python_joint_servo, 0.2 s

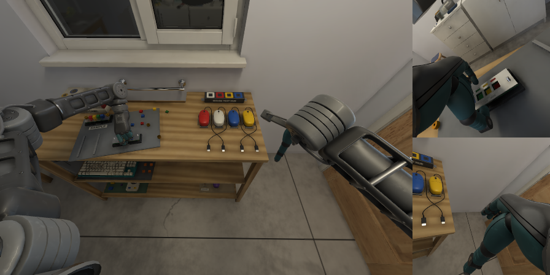R joints 97 15 -84 90 -119 88 -106, 578 39 236, 0 0 -100, 100 0 0, 96, tips 15 -12 123, 21 106 124, 4 106 125, -13 107 122. L joints 97 88 -118 70 119 -103 -150, 309 631 23, 1 -4 -100, 62 78 -2, 31, tips 16 -15 108, 16 -79 108, 6 -44 69, -10 -41 62. Torso joints 388. Camera 216 49 625, 46 40 -80, 66 -76 0
right.servo_j([1.686, 0.270, -1.468, 1.579, -2.081, 1.529, -1.849])
right.gripper.move(0.096)
right.move_thumb(0.015, -0.012, 0.123)
right.move_index(0.021, 0.106, 0.124)
right.move_middle(0.004, 0.106, 0.125)
right.move_ring(-0.013, 0.107, 0.122)
left.servo_j([1.692, 1.533, -2.064, 1.219, 2.075, -1.790, -2.621])
left.gripper.move(0.031)
left.move_thumb(0.016, -0.015, 0.108)
left.move_index(0.016, -0.079, 0.108)
left.move_middle(0.006, -0.044, 0.069)
left.move_ring(-0.010, -0.041, 0.062)
torso.move(0.388)

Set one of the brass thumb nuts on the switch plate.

left.servo_j([1.698, 1.540, -2.056, 1.223, 2.073, -1.798, -2.608])
left.move_middle(0.006, -0.044, 0.074)
left.move_ring(-0.010, -0.040, 0.066)
